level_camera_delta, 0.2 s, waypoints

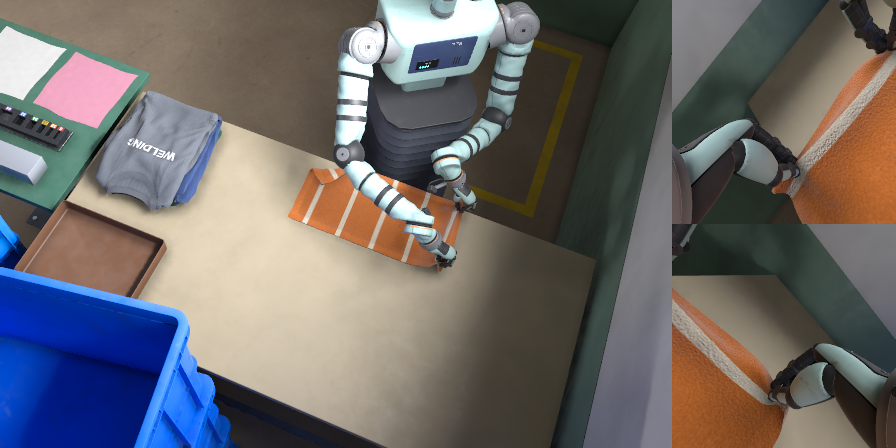R 404 1828 861, 0 100 0, 91 0 -41, 0, tips 13 32 105, 18 42 105, 3 42 107. L 477 1828 1041, -1 100 0, -87 0 50, 0, tips 13 -31 105, 18 -42 105, 4 -45 105. Base. Camera 2671, 4 88 47, 100 -5 0

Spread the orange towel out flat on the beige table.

R492478501501500500500t504533483i498483491m501487493 L494478500500500499500t503470485i497520489m500510495 B500500500
